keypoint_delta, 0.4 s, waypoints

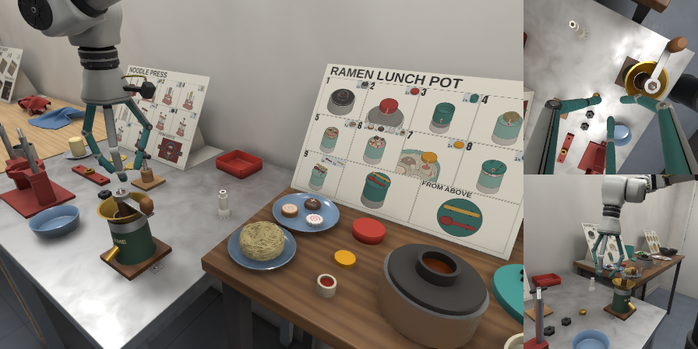R -283 285 550, -4 100 3, -66 0 -75, 41, tips 0 -27 199, 23 14 199, -24 13 199. Camera 441, 0 47 88, 100 0 0

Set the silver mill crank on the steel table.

R524469433504502486485498523t500500500i500500500m500500500
